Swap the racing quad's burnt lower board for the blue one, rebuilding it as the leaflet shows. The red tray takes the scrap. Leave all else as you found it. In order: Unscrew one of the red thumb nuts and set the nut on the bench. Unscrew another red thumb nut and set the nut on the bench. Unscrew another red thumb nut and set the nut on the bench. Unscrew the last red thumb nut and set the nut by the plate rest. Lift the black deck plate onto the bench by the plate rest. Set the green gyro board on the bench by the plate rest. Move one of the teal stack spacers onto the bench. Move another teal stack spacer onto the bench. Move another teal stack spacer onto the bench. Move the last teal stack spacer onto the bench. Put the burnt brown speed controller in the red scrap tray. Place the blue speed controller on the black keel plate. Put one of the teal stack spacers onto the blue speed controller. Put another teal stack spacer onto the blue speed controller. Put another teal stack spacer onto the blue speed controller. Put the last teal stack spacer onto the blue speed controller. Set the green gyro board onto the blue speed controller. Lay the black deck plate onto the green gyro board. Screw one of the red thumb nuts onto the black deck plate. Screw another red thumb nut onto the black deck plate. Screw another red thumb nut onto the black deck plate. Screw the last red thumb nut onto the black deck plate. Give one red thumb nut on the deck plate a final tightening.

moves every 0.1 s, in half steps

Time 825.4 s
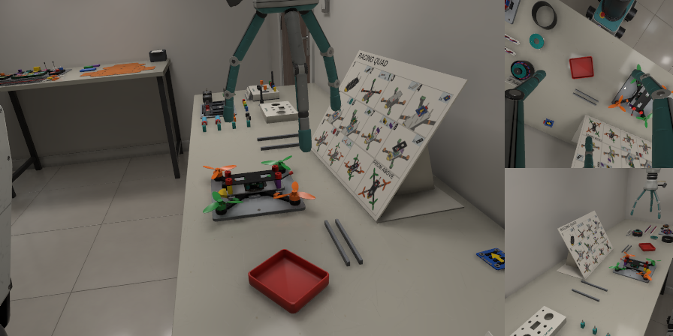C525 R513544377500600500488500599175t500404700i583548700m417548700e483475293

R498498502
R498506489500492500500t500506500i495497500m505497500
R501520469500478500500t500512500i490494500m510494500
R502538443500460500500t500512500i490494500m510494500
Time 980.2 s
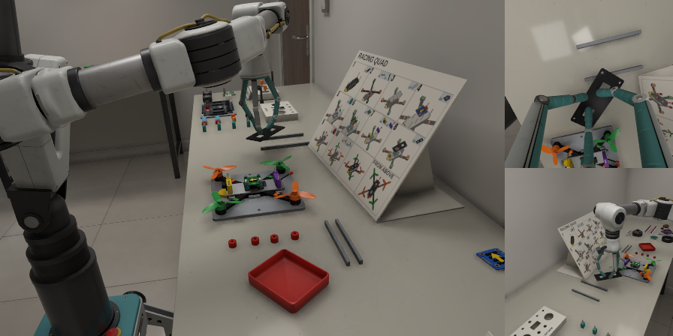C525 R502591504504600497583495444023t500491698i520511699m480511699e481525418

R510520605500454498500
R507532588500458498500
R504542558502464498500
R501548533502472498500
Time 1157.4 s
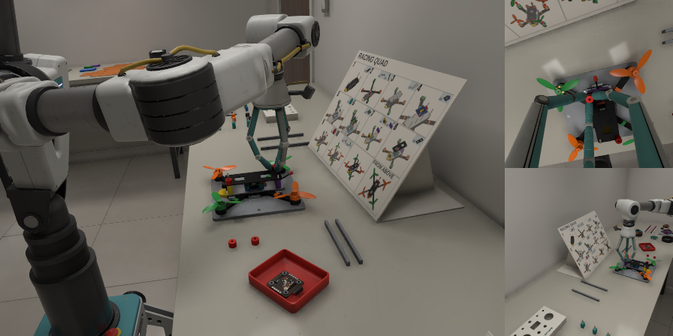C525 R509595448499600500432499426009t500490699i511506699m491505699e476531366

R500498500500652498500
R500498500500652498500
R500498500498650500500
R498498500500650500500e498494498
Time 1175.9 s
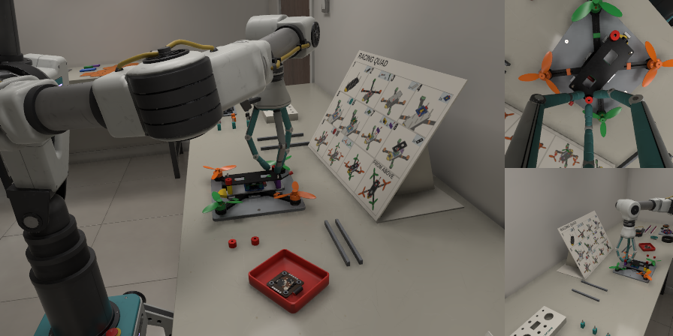C525 R509595448499600500462500592021t500484699i514508699m485508699e476529365

R498496502500352500500
R498496502500348500500e500504500
R498496502500348500500
R498498502500348500500
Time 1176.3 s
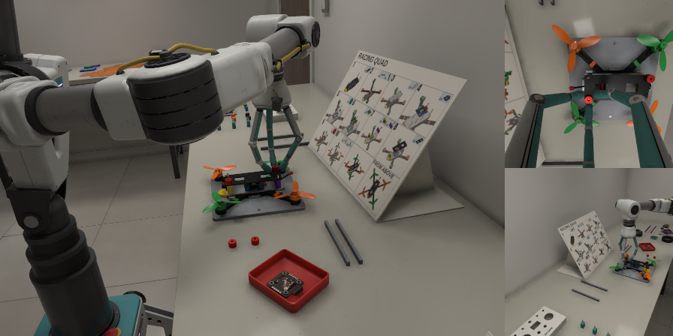C525 R509595448499600500404499529021t500483699i515509699m485508699e476530366

R498498502500350500500
R498498502500350500500
R498498502500350498500
R497498503500348498500
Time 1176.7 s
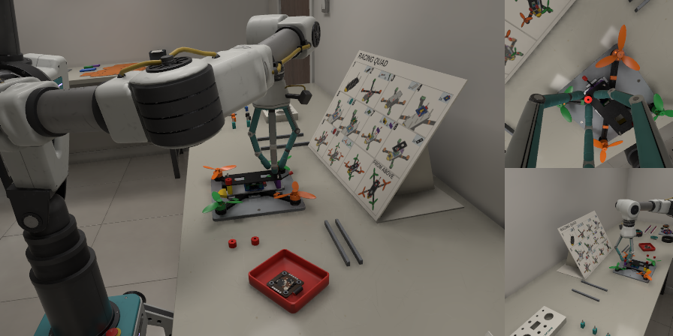C525 R509595448499600500417499445021t500483699i515509699m485508699e476532366

R498498502500348500500e499502496
R498498502500348500500
R498496502500348500500
R498496502500350500500
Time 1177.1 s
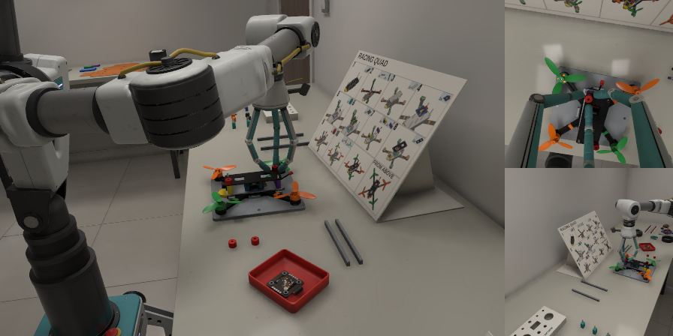C525 R509595448500600500491500400021t500483699i515509699m485508699e476532366

R498496502500350500500
R498498502500350500500
R498498502500348500500
R498498502500348500500
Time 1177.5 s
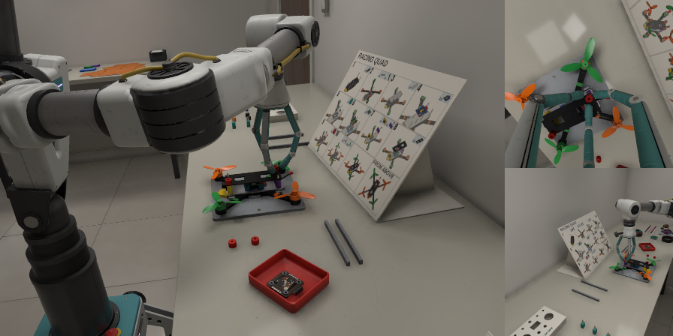C525 R509595448500600500572500430021t500483699i515509699m485508699e476533366

R500498502500348500500e500502500
R500498502500348500500
R498498502500350500500
R498498502500350500500
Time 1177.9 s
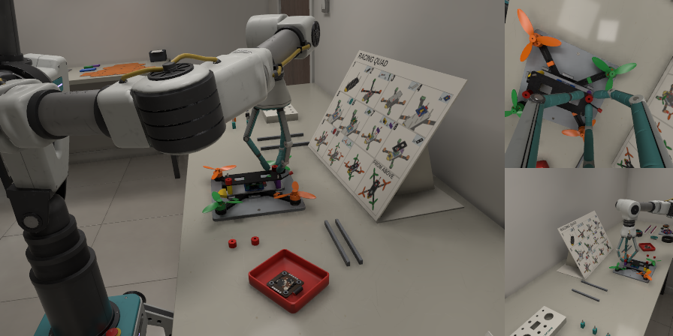C525 R509595448499600500599501512021t500483699i515509699m485508699e476534366

R498498502500376500500
R498496502500422500500
hold
hold
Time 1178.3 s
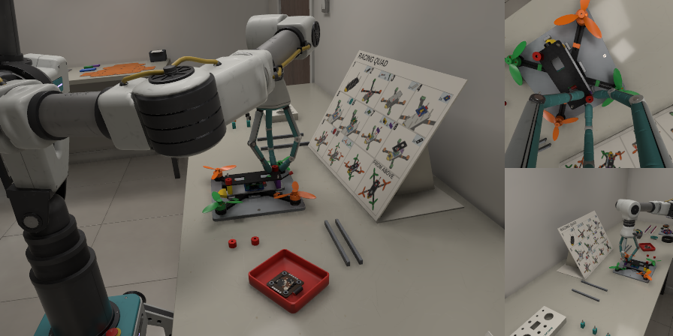C525 R509595448499600500578500562021t500483699i515509699m485508699e476534366

hold
hold
Rt500502500i498499500m502499500
Rt500504500i496498500m504498500
Rt500504500
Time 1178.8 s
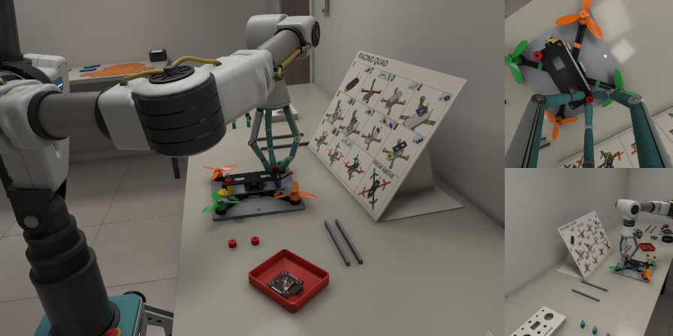C525 R509595448499600500578501563016t500486699i512507699m488507699e476534366

Rt500504500i496498500m504498500
Rt500504500i501500500m504498500
Rt500504500i501500500m501500500
Rt500501500i498499499m502499499
Rt500504498i491495497m508495497
Rt500509496i485492495m514491494
Rt500508497i488493496m512493495
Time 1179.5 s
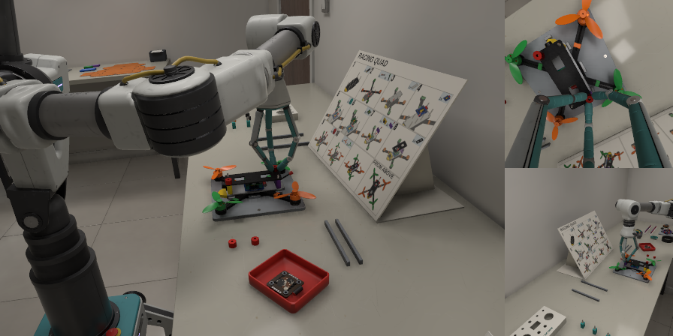C525 R509595448499600500578501563010t500490699i510507699m490505699e476534366

R498498502500508500500
R498498502500548500500
R498498502500594500500
R498498502498630498500e498494498
